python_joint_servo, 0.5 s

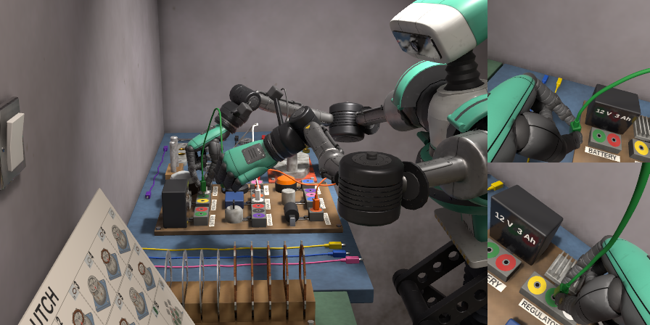R joints 63 51 -41 101 61 -71 30, 603 -203 65, 1 20 -98, 98 17 4, 0, tips 16 37 124, 16 58 125, 7 45 63, -10 43 56, -22 42 51. L joints 100 38 -87 121 37 -76 136, 544 -21 130, 36 -61 -71, -86 -51 0, 1, tips 15 -35 124, 16 -58 126, 6 -45 65, -10 -42 58, -22 -41 53. Torso joints 191. Base. Camera 495 1373 591, 1 -96 -29, -100 0 -2
right.servo_j([1.102, 0.894, -0.719, 1.771, 1.063, -1.232, 0.523])
right.gripper.move(0.000)
right.move_thumb(0.016, 0.037, 0.124)
right.move_index(0.016, 0.058, 0.125)
right.move_middle(0.007, 0.045, 0.063)
right.move_ring(-0.010, 0.043, 0.056)
right.move_little(-0.022, 0.042, 0.051)
left.servo_j([1.742, 0.657, -1.519, 2.120, 0.642, -1.327, 2.369])
left.gripper.move(0.001)
left.move_thumb(0.015, -0.035, 0.124)
left.move_index(0.016, -0.058, 0.126)
left.move_middle(0.006, -0.045, 0.065)
left.move_ring(-0.010, -0.042, 0.058)
left.move_little(-0.022, -0.041, 0.053)
torso.move(0.191)
base.move(0.000, 0.000, 0.000)

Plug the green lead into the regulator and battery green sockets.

right.servo_j([1.081, 0.897, -0.723, 1.772, 1.052, -1.210, 0.523])
right.move_thumb(0.017, 0.050, 0.119)
right.move_index(0.018, 0.046, 0.121)
right.move_ring(-0.010, 0.043, 0.055)
right.move_little(-0.021, 0.041, 0.051)
left.servo_j([1.743, 0.656, -1.519, 2.118, 0.643, -1.326, 2.368])
left.gripper.move(0.000)
left.move_thumb(0.016, -0.042, 0.122)
left.move_index(0.017, -0.051, 0.124)
left.move_middle(0.006, -0.044, 0.065)
left.move_ring(-0.011, -0.042, 0.058)
left.move_little(-0.021, -0.041, 0.052)
